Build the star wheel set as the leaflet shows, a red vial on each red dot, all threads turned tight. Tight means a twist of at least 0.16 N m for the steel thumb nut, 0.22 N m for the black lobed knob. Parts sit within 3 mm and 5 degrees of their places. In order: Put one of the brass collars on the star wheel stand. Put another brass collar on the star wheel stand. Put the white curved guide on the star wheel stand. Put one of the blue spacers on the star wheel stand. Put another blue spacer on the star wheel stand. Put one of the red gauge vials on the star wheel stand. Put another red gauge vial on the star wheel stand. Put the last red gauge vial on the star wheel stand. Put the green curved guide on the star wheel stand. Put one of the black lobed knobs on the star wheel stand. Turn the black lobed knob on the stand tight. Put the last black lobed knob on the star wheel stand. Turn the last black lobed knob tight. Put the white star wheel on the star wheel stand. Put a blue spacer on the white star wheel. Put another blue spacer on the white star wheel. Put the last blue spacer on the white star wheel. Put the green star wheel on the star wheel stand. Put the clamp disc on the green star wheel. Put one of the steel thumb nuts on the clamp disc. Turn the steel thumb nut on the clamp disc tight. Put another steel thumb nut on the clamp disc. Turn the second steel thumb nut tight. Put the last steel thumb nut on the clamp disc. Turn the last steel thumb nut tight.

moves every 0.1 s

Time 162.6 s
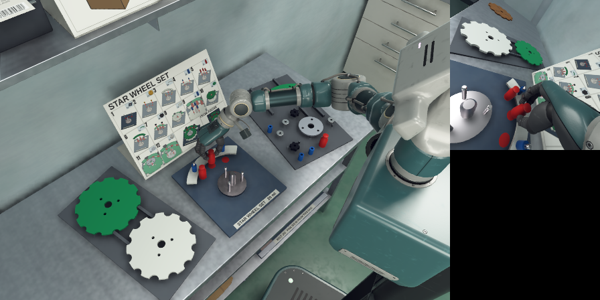C554 R488742418499600497406498467020t515529624i524565625m506564624r490543556l478542551e592681430

R501502499501500500500
R500504499502500499500
R500505498
R500504498
R501504499
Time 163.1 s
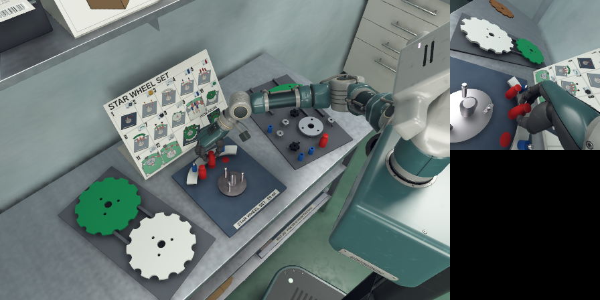C554 R488744418500600499406500467020t515529624i524565625m506564624r490543556l478542551e592682430

R501505499e499499500
R500507498
R500508499
R500508499
R501506499
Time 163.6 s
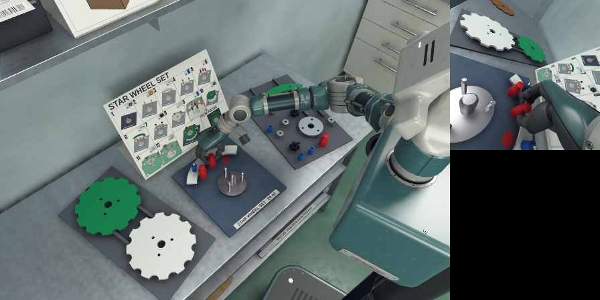C554 R488748418500600499406500467020t515529624i524565625m506564624r490543556l478542551e591682429

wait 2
Rt501507498i499495499m500498500
Rt500502500i500498500m500499500
Rt500499500i500501500m500501500
Rt500499500i500501500
Rt500498500i500502500m500502500
Rt500498500i500502500m500503500
Rt500497500i500503500m500503500
